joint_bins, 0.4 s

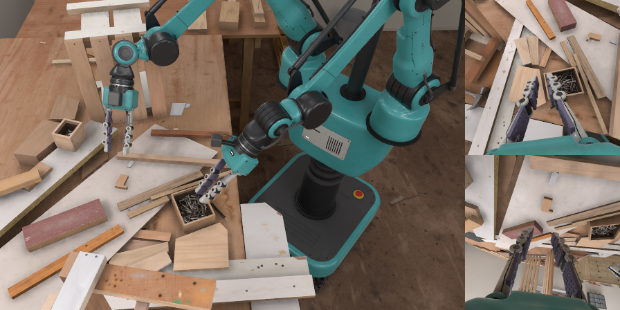R joints 27 38 127 33 70 -62, 686 -362 144, 53 30 -79, -50 87 0, 40. L joints -20 27 136 5 49 -8, 643 -63 154, 60 -29 -75, -43 -90 0, 18. Torso joints 83. Camera 1046 348 943, -52 -42 -75, -65 76 3

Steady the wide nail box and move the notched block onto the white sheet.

done
